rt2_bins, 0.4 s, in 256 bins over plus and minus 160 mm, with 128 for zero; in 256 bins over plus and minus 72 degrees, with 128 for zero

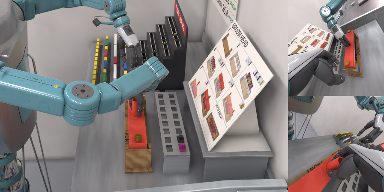R 510 -14 131, 0 -1 -100, -32 95 -1, 26, tips 15 23 124, 24 65 126, 7 65 125. L 488 187 213, 0 0 -100, -62 79 0, 40, tips 15 -19 124, 24 -74 125, 6 -74 125. Base. Camera 460 -1185 899, 5 85 -52, 100 -5 2

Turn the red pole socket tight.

0 128 128 127 128 127 59 228 128 134 127 127 124 127 127 126 128 128 128 128 128 128 128 149 128 128 128 128 128 128 128 128 128 128 128 128
